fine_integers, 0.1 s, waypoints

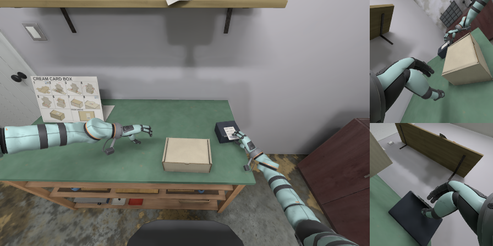R 557 -268 897, 76 42 -50, 44 24 87, 25, tips 13 21 104, 18 58 105, 3 59 106. L 474 192 992, 18 -29 -94, -50 79 -34, 49, tips 12 -9 105, 18 -69 105, 4 -70 105. Base. Head 1 44. Camera 92 1 1487, 70 1 -72, 1 -100 0
55734,-26760,89685,11933,20299,11714,2488,1259,2066,10449,1760,5778,10528,341,5850,10551,47434,19203,99237,-8366,28828,-5135,4858,1245,-860,10469,1785,-6942,10540,372,-7013,10523,0,0,0,124,7646

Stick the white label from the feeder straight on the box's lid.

55724,-26761,89662,11962,20302,11645,2445,1278,2095,10486,1762,5754,10548,342,5848,10554,47389,19175,99241,-8364,28825,-5144,4764,1250,-886,10502,1821,-6888,10552,368,-6984,10596,18,70,-6,71,7638
